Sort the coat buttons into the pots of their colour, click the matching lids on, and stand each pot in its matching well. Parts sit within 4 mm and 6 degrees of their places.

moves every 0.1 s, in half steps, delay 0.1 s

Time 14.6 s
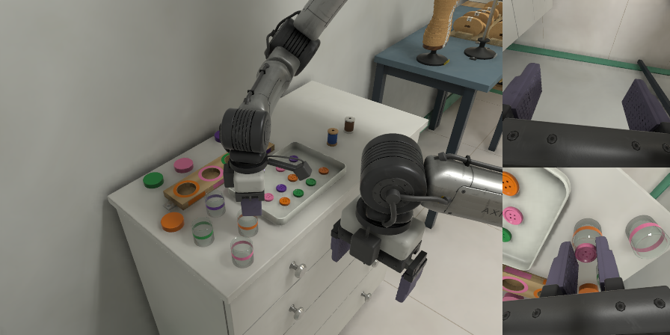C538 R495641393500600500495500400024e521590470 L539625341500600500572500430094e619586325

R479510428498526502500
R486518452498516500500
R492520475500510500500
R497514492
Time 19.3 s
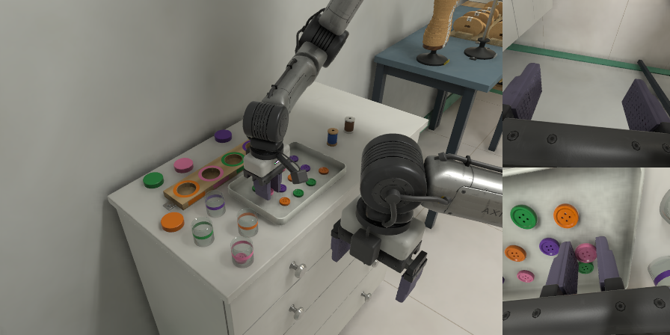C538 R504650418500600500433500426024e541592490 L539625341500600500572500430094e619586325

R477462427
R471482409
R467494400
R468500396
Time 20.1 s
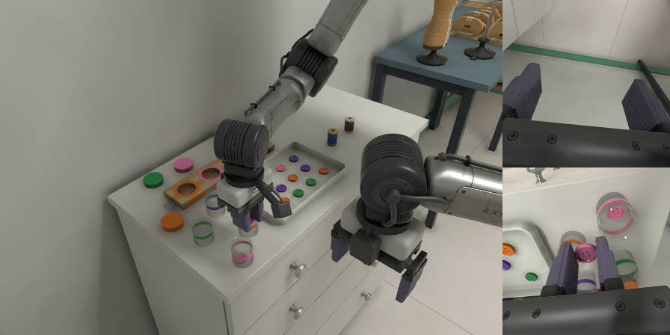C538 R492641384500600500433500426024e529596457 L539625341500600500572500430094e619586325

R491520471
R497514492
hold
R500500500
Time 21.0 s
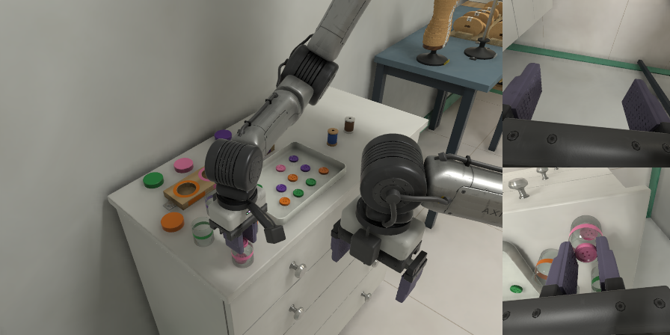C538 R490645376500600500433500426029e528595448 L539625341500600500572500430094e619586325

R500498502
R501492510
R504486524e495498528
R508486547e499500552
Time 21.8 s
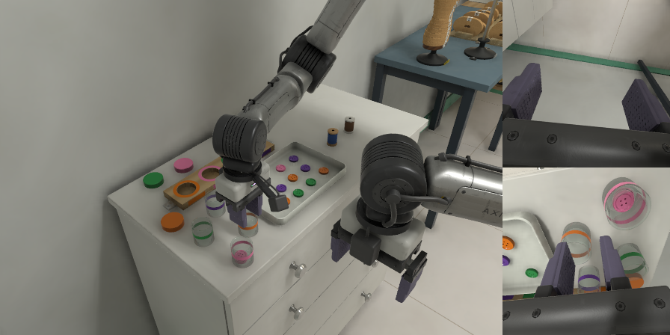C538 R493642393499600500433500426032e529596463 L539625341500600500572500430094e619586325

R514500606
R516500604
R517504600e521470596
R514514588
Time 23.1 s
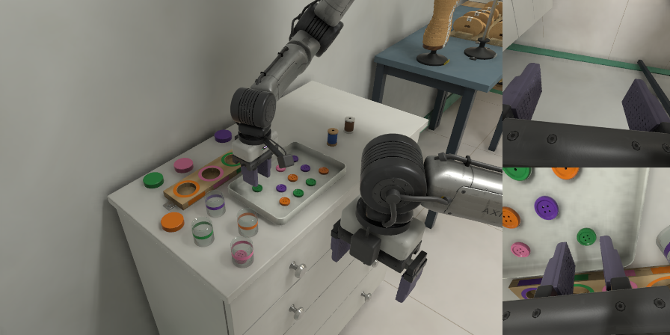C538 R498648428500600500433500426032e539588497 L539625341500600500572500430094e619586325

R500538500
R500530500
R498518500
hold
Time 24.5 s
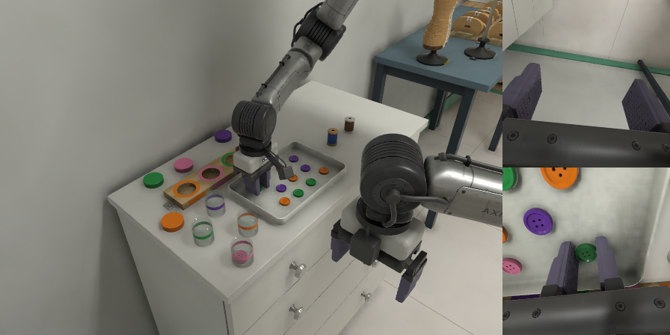C538 R498655427500600500432500426024e540590495 L539625341500600500572500430094e619586325

R491448489
R482438478
R466444457e461498470
R452464437
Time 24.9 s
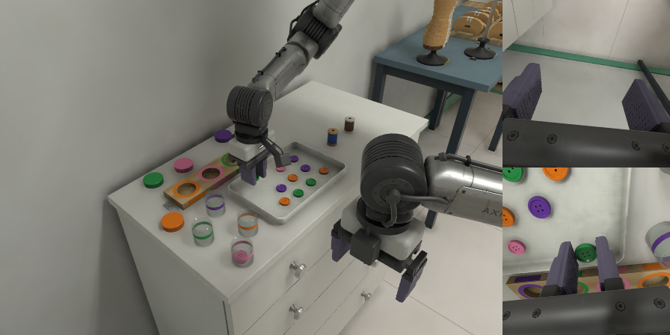C538 R495644424500600500432500426024e538589495 L539625341500600500572500430094e619586325

R439482420
R436494414
R434500411
R434502413
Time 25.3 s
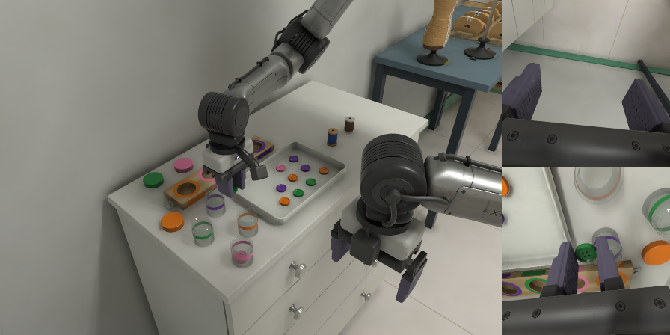C538 R483641408500600500432500426024e528591480 L539625341500600500572500430094e619586325

R439504420
R448508431
R466516455
R482520476
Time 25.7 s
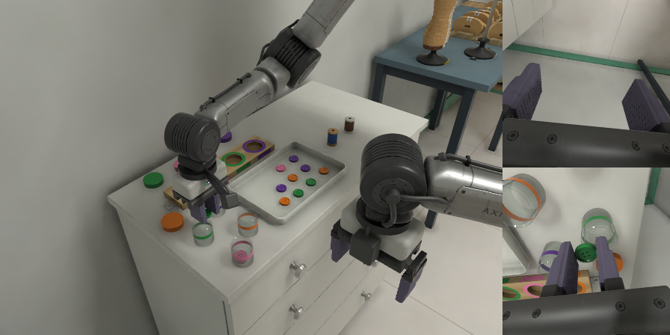C538 R471642392500600500433500426024e520590459 L539624341500600500572500430094e619586325

R495516493
R498506498
hold
hold
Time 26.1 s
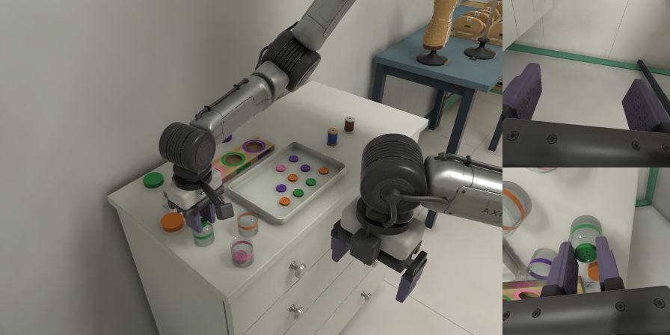C538 R469645390500600500432500426024e519590455 L539625341500600500572500430094e619586325

R500500500500500500508
hold
hold
hold
R502498502
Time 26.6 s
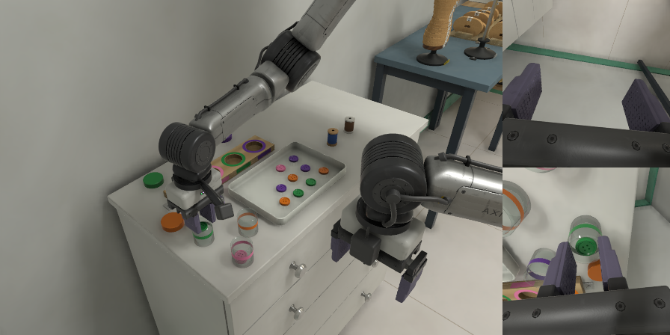C538 R469645390500600500433500426032e519590455 L539625341500600500572500430094e619586325

R509492507
R518486518
R537488534500502500500e515506550
R556496548e528510569
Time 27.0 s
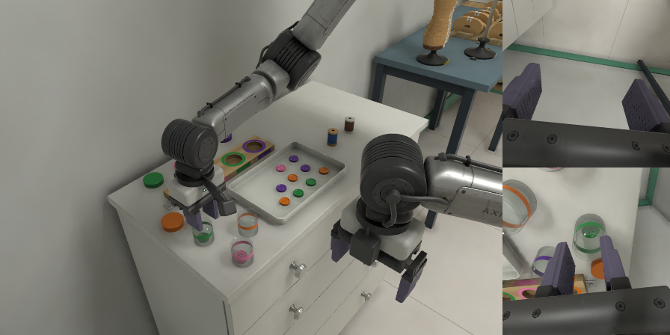C538 R471643392500600500433500426032e520590457 L539625341500600500572500430094e619586325

R571504561500504498500e541512580
R580506568500504498500e550510585
R582508570500504500500e554504588
R582508570500504500500e554500586
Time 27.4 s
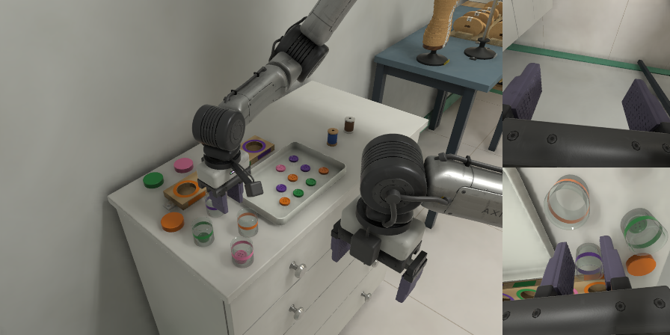C538 R485643403500600500431500428032e527593473 L539625341500600500572500430094e619586325

R580508570500504500500
R580508568500504500500
R573510561500504500500
R561512552
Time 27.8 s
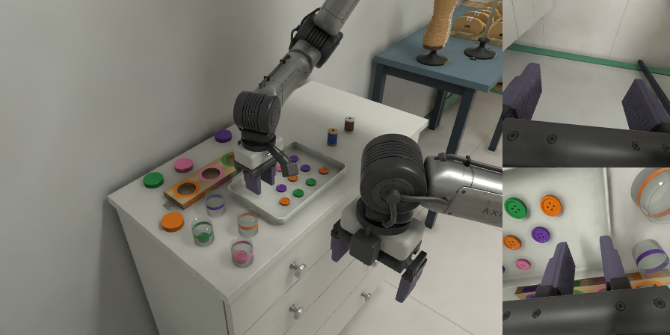C538 R502645418500600500429500430032e539592491 L539625341500600500572500430094e619586325

R541514536500502498500
R524516520
R509512509
hold
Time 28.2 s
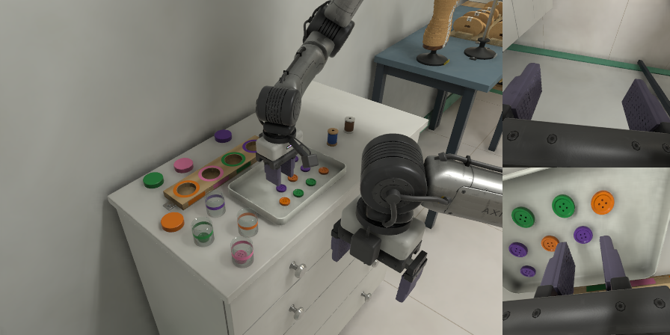C538 R511647426500600500428500431032e547590499 L539625341500600500572500430094e619586325

R500500500
hold
hold
hold
R500516500
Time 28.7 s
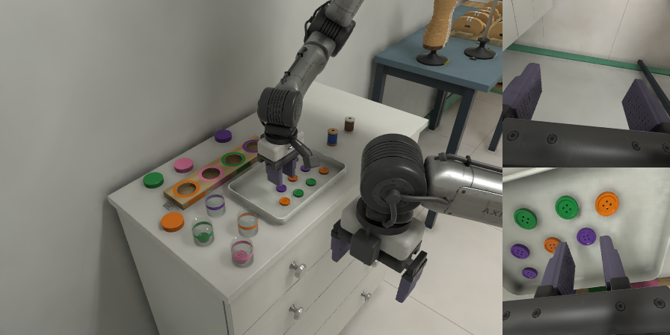C538 R512648426500600500428500431032e547590499 L539625341500600500572500430094e619586325

R500532500
R502538498
R500532498e501504494
R498518500
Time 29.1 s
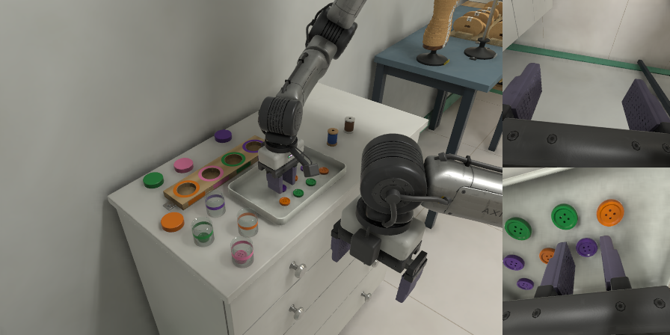C538 R512654426500600500428500431032e548591498 L539625341500600500572500430094e619586325

R498506500
hold
R502500500500500500490
hold
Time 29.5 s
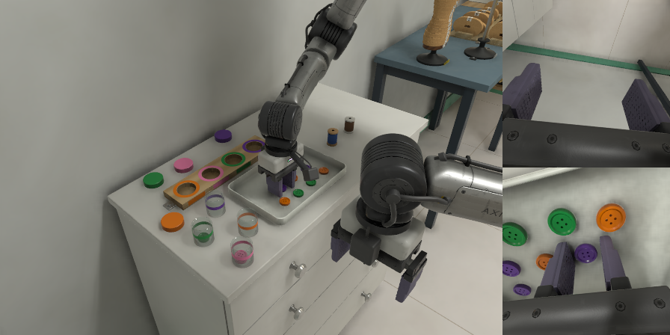C538 R512656426500600500428500431032e548591498 L539625341500600500572500430094e619586325

hold
hold
hold
hold
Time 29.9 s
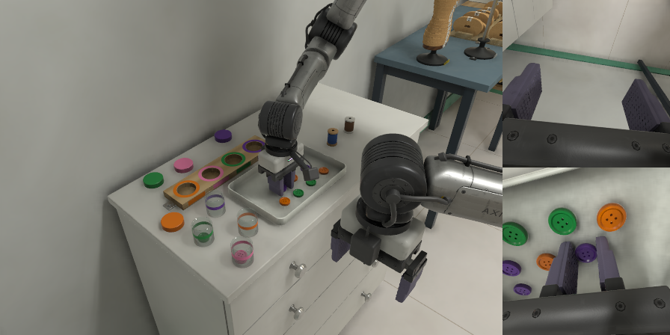C538 R512656426500600500428500431024e548591498 L539625341500600500572500430094e619586325

R500498500
R500488500
R498472500
R490452497
R481442492
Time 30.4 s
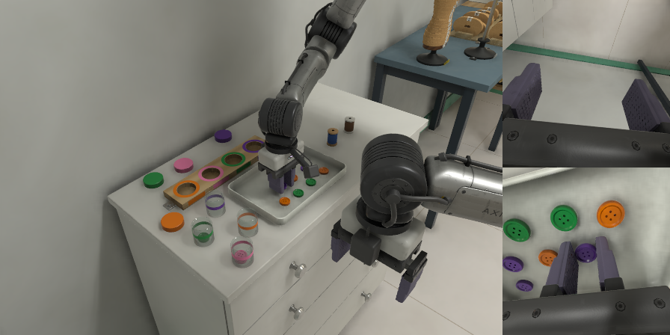C538 R512653426500600500428500431024e548591498 L539625341500600500572500430094e619586325

R460444482
R440458474
R423476467
R411492463
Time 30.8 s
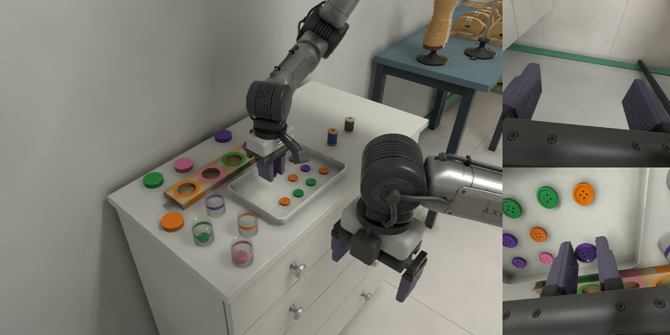C538 R504642423500600500428500431024e541590496 L539625341500600500572500430094e619586325

R405500461e439498442
R407502461
R417504466
R434510472
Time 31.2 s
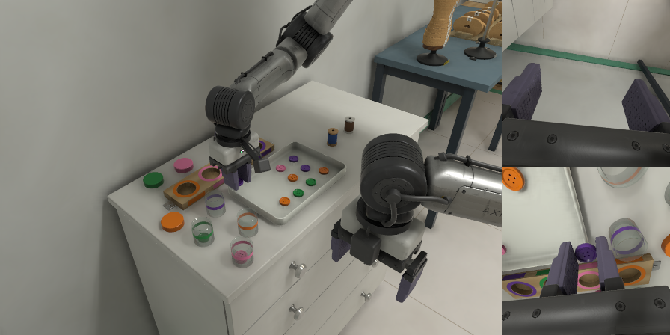C538 R485641415500600500427500431024e529590484 L539624341500600500572500430094e619586325

R458516482
R477520490
R492514497
hold
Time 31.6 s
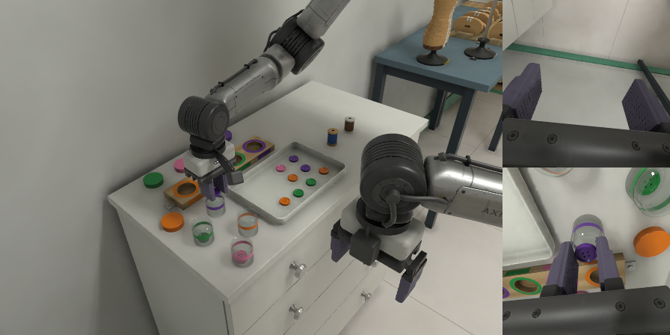C538 R475644411500600500428500431024e524590476 L539625341500600500572500430094e619586325

hold
hold
hold
R500500500500500500508
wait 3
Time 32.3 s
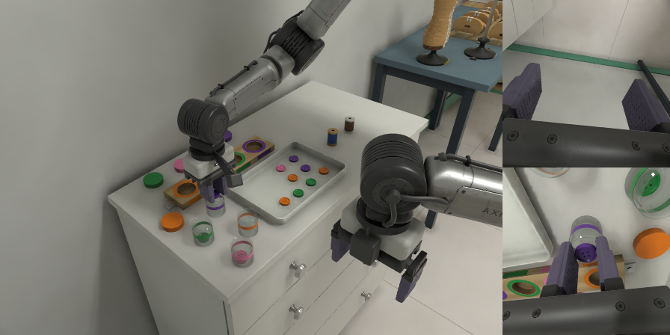C538 R475645411500600500428500431024e524590476 L539625341500600500572500430094e619586325

hold
hold
R504496502
R511490507
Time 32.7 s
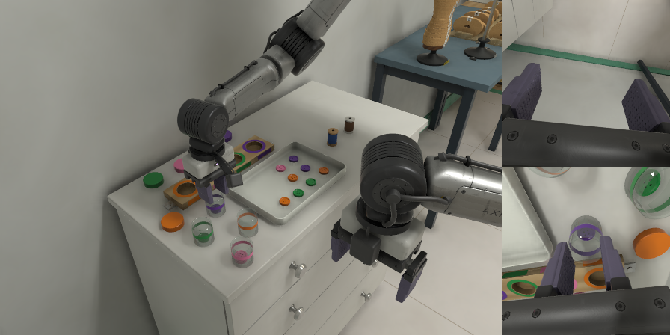C538 R475645411500600500428500431032e524590476 L539625341500600500572500430094e619586325

R529488517
R548492527
R567498537
R580504544
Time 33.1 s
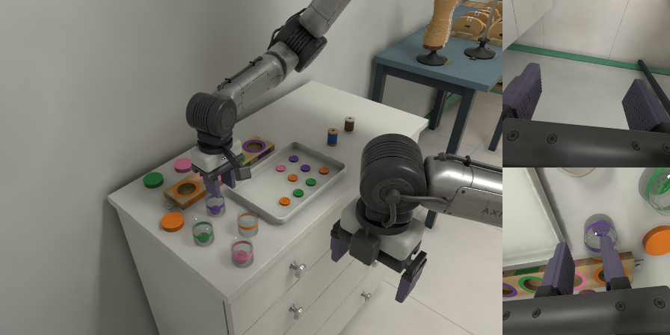C538 R480643414500600500428500431032e527590481 L539624341500600500572500430094e619586325

R586508548e550494569
R588508549
R588508549
R588508549
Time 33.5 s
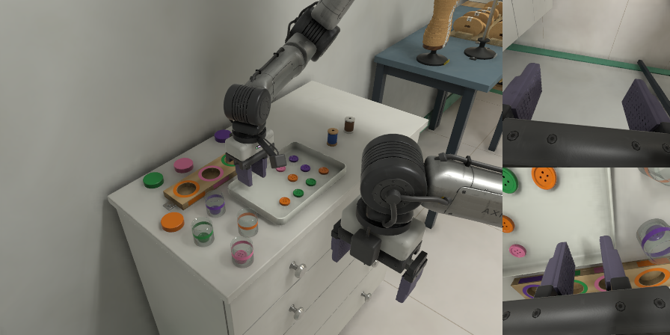C538 R498644424500600500428500431032e538589495 L539625341500600500572500430094e619586325

R582510544
R571512539
R551514529
R532516519e520490520
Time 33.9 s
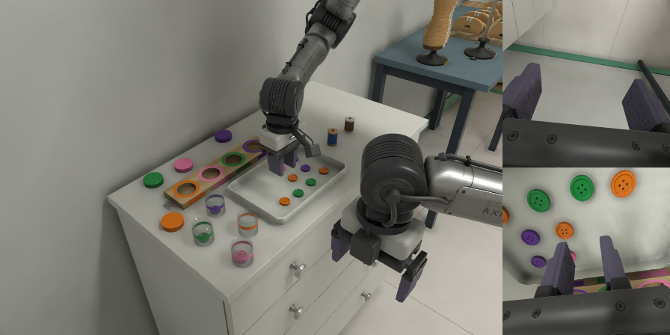C538 R515646433500600500428500431032e550586506 L539625341500600500572500430094e619586325

R517512510
hold
hold
hold
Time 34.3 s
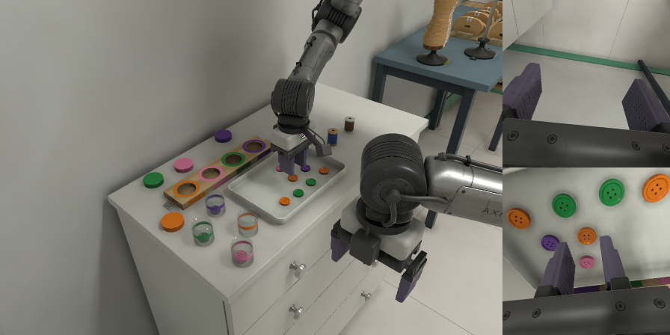C538 R519648436500600500428500431032e553585509 L539625341500600500572500430094e619586325

R498516498
R500532498
R500538498
R500532500
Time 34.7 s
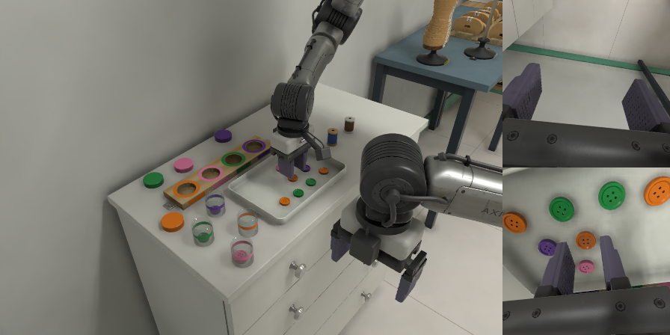C538 R519651435500600500428500431032e553586508 L539625341500600500572500430094e619586325

R500520500
hold
hold
R500498500500500500490
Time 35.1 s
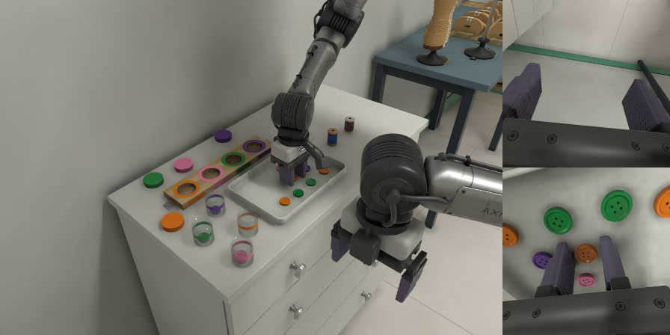C538 R519656435500600500428500431032e554587506 L539625341500600500572500430094e619586325

hold
hold
hold
hold
hold
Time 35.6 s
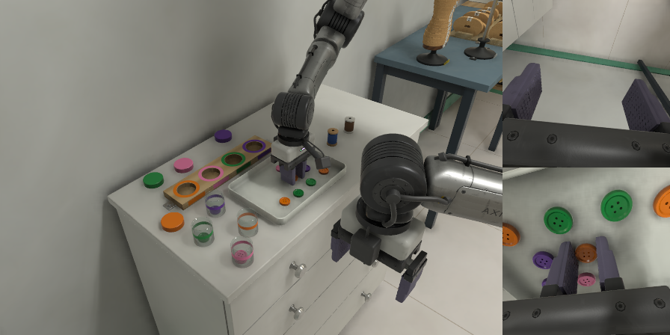C538 R519656435500600500428500431024e554587506 L539625341500600500572500430094e619586325

R498498500
R495488493
R488476481
R470468457
R454468433
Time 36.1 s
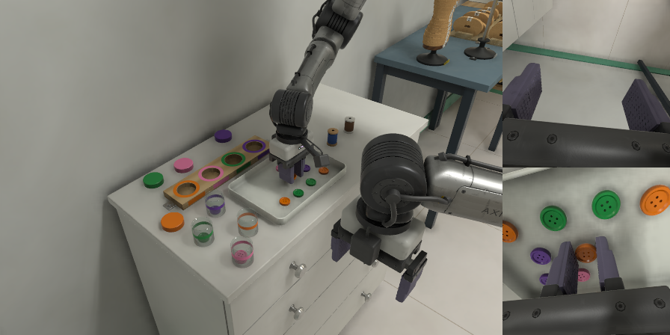C538 R518652433500600500428500431024e553588505 L539625341500600500572500430094e619586325

R444470414e447528427
R438474408
R437474406
R437476406
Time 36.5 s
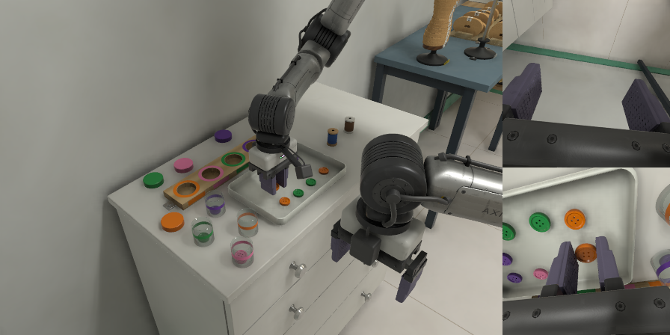C538 R506646415500600500428500431024e543593491 L539625341500600500572500430094e619586325

R442480412
R449488425
R465502448
R481514470
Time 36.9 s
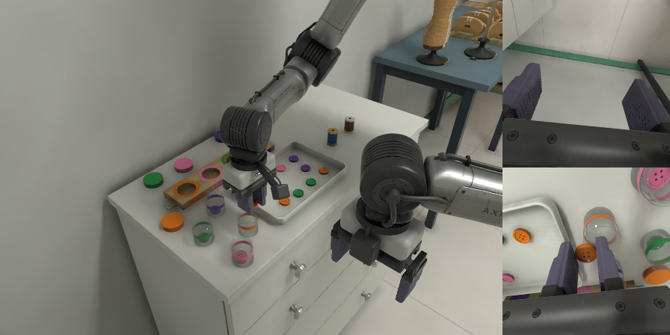C538 R494643398500600500428500431024e534596472 L539624341500600500572500430094e619586325

R493512487
hold
R498500500
hold
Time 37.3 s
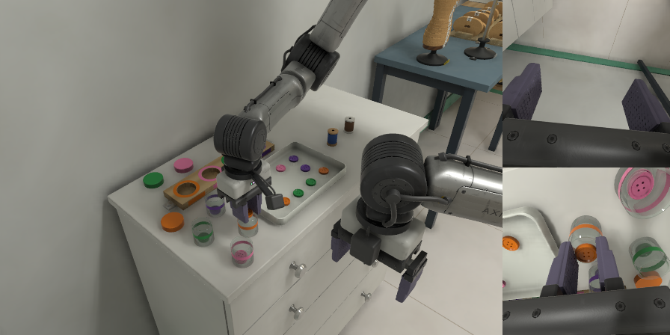C538 R492645395500600500428500431024e532596467 L539625341500600500572500430094e619586325

hold
hold
R500500502
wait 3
R502500500500500500508
hold
hold
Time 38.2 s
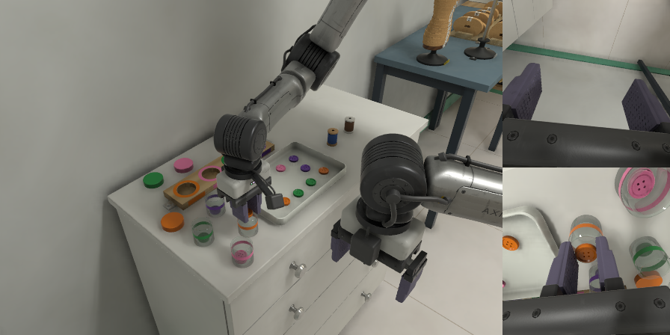C538 R492645396500600500428500431024e532596467 L539625341500600500572500430094e619586325

hold
hold
hold
R502496504
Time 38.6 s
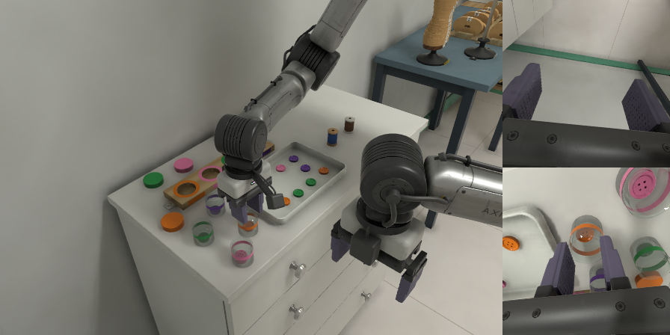C538 R493645396500600500428500431032e532596467 L539625341500600500572500430094e619586325

R509490509
R522488522500502500500
R539494536500504500500e520500546
R553504551500506500500e530498561
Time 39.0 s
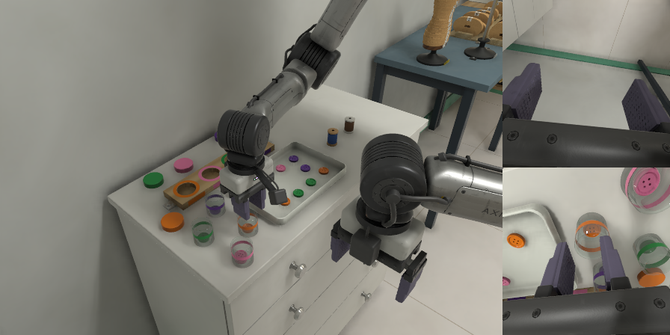C538 R495643398500600500427500431032e534596470 L539624341500600500572500430094e619586325

R563510560500506500500
R563514560500506500500
R555516551500506500500
R543516538
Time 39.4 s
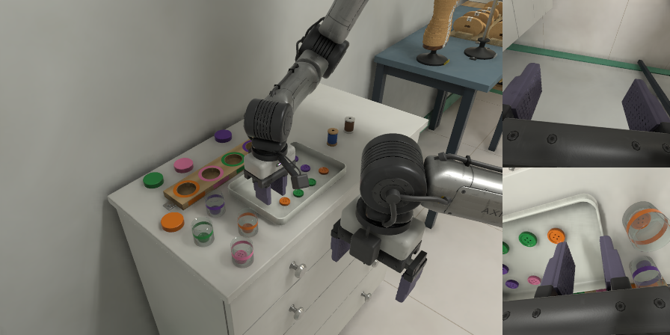C538 R507645409500600500424500435032e542596483 L539625341500600500572500430094e619586325

R526518525500502500500
R513514511
hold
hold
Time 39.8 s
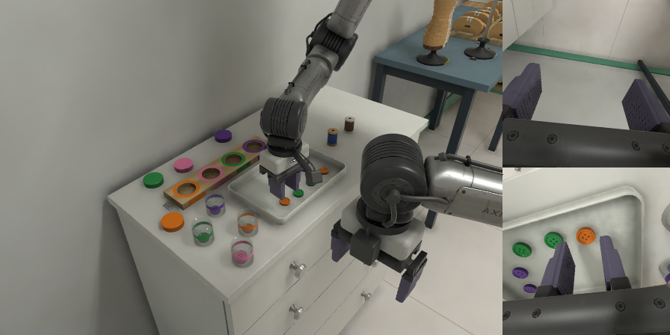C538 R513648415500600500423500436032e548595489 L539625341500600500572500430094e619586325

hold
hold
R500516500
R500532500
R500536500
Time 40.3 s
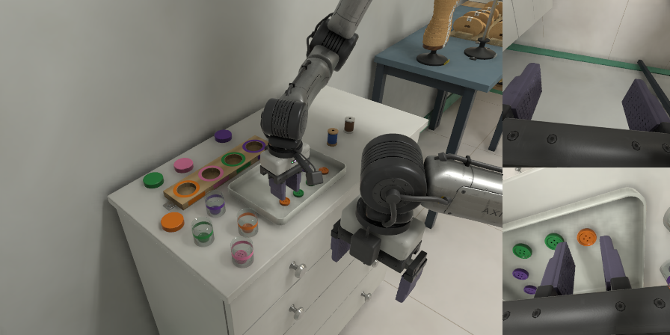C538 R513649415500600500423500436032e548595489 L539625341500600500572500430094e619586325

R500532500
R498520500
hold
hold
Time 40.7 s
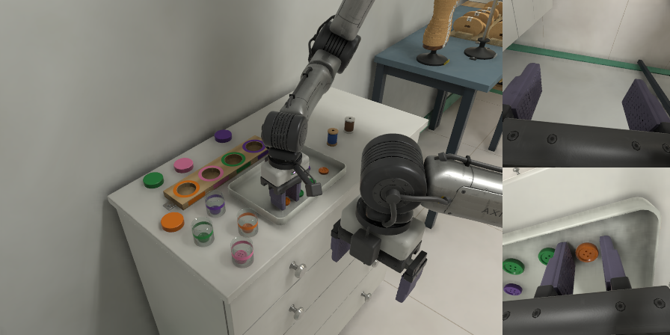C538 R513656415500600500423500436032e549596488 L539625341500600500572500430094e619586325

R500498500500500500490
hold
hold
hold
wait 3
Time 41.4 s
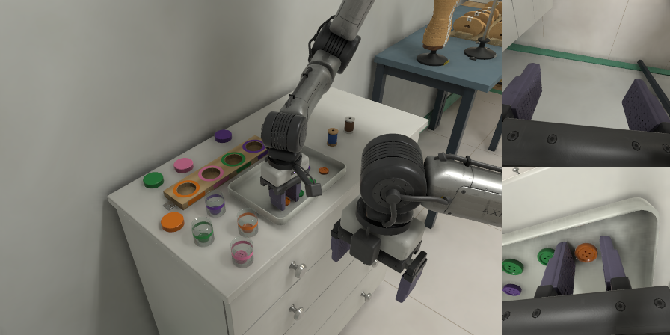C538 R513656415500600500423500436031e549596488 L539625341500600500572500430094e619586325

hold
R500498500
R500488500
R498474500
